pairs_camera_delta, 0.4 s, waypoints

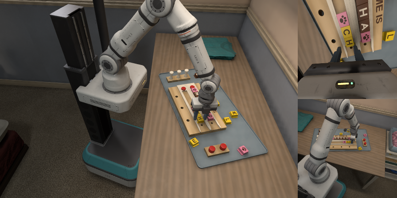R 254 91 970, 0 70 71, 100 -3 3, 39. Base. Camera 826, 1 -70 -71

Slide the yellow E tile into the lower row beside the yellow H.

position x=-24 y=+47 z=-47 rotation rx=-0.1 ry=+27.3 rz=+27.7 | base forward=+0 left=+0 turn_left=+0.0
